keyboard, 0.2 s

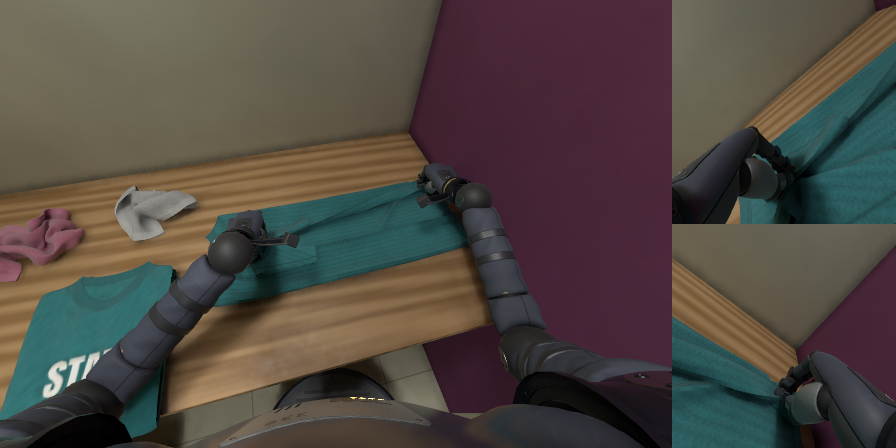R 259 581 551, -7 92 39, -16 -40 90, 0, tips 11 50 120, 20 54 125, 5 57 127, -13 48 122, -28 51 109. L -189 568 362, -3 98 19, 17 19 -97, 0, tips 15 -41 125, 21 -53 126, 7 -51 126, -13 -47 122, -28 -48 109. Base. Head -5 54. Camera 609, 0 81 58, 100 0 0

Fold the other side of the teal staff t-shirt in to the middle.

R> d1 f4 s1 i1 L> f6 s2 i1
